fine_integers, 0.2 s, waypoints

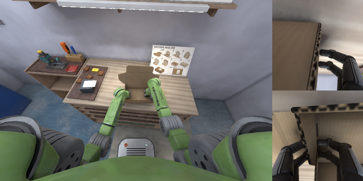R 538 -122 3, 19 1 -98, -1 100 1, 0, tips 19 -9 128, 18 4 127, -18 7 130, -18 -8 130. L 531 114 28, 51 0 -86, -1 100 -1, 5, tips 18 10 126, 18 -10 127, -18 -12 129, -18 9 127. Base. Head 0 57. Camera 77 11 775, 56 0 -83, 0 -100 1
53764,-12227,339,-124,29483,141,0,1877,-929,12789,1842,403,12692,-1842,651,13025,-1842,-795,13020,53089,11435,2809,-170,26008,-28,454,1757,1033,12628,1842,-1021,12679,-1842,-1169,12855,-1842,943,12738,0,0,0,16,9946

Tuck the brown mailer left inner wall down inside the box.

53609,-12245,-886,-155,29540,69,0,1877,-420,12726,1842,-366,12499,-1842,-500,12367,-1842,378,12397,53447,11458,2015,-147,27313,82,0,1858,429,12330,1842,345,11749,-1842,656,11380,-1842,-519,11604,32,7,4,10,9930
